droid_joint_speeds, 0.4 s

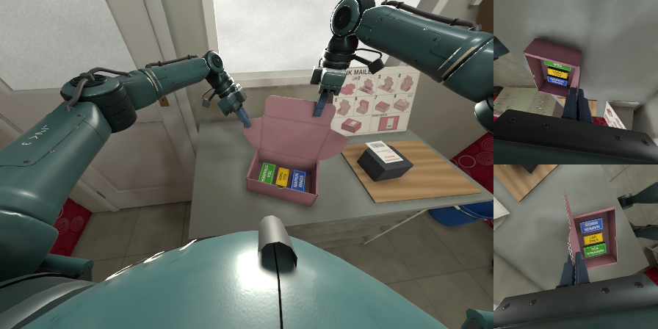R joints 100 22 -88 64 97 -99 -39, 569 -142 272, -2 1 -100, -99 16 2, 2. L joints 90 18 -95 46 126 -78 -75, 602 70 188, -11 -55 -83, 99 -15 -3, 2. Torso joints 427. Base. Head 7 49. Camera 107 10 532, 66 9 -75, 13 -99 0

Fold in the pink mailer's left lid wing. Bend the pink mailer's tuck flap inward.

[0.03, 0.17, -0.02, 0.44, -0.18, 0.18, 0.24, 1.00, 0.00, 0.00, 0.00, 0.00, 0.00, 0.00, 0.00, 1.00, 0.000, 0.000, 0.000, 0.000, 0.00, 0.00]
